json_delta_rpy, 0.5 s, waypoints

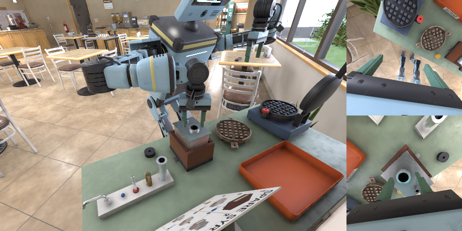R 429 -308 192, 0 0 -100, -70 -72 0, 56. L 399 166 358, 0 1 -100, 0 -100 -1, 110. Base. Camera 759 -692 555, -64 54 -54, 66 75 -3

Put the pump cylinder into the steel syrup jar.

{"right": {"position": {"x": 4.5, "y": -108.5, "z": 4.5}, "rotation": {"roll": 0.0, "pitch": 0.1, "yaw": 0.0}}, "left": {"position": {"x": -0.2, "y": -0.4, "z": 0.1}}}
